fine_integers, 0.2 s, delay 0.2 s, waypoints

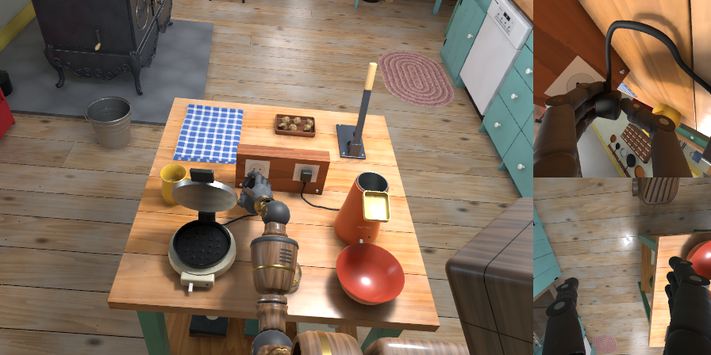R 435 -370 319, 0 0 -100, 0 100 0, 126, tips 0 -75 145, 23 74 147, 0 74 147, -23 74 147. L 786 359 86, 80 37 -48, -59 61 -53, 31, tips 0 5 142, 23 -33 146, 0 -43 147, -23 -42 147. Camera -121 341 1054, 71 -3 -71, 4 -100 8
43548,-36977,31914,11,-31410,0,12610,0,-7530,14509,2303,7362,14674,0,7362,14674,-2303,7362,14674,78646,35874,8551,-10593,17808,-1308,3053,0,499,14209,2303,-3259,14641,0,-4324,14676,-2303,-4174,14680

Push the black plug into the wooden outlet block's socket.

43573,-37011,31952,10,-31416,-4,12610,0,-7528,14510,2303,7361,14675,0,7360,14675,-2303,7361,14675,79119,35424,8810,-7115,18227,-1712,1623,0,-1703,12808,2303,-1948,14311,0,-2909,14568,-2303,-2753,14489
